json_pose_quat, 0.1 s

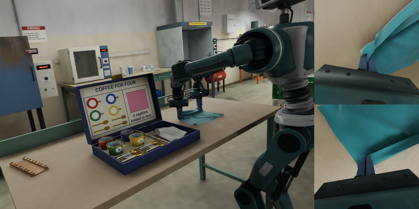R 537 -25 38, -4 0 -100, 33 94 -1, 2. L 540 163 27, 2 -8 -100, -80 -61 3, 2. Base. Camera -374 1139 449, 73 -64 -24, -67 -73 -10
{"right": {"position": [0.537, -0.025, 0.038], "rotation": [0.018, -0.169, -0.986, 0.002], "gripper": 0.002}, "left": {"position": [0.540, 0.163, 0.027], "rotation": [0.031, 0.896, -0.443, 0.026], "gripper": 0.002}, "base": [0.000, 0.000, 0.000]}

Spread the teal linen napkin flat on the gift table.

{"right": {"position": [0.539, -0.026, 0.043], "rotation": [0.018, -0.170, -0.985, 0.004], "gripper": 0.000}, "left": {"position": [0.542, 0.164, 0.031], "rotation": [0.031, 0.896, -0.442, 0.027], "gripper": 0.005}}
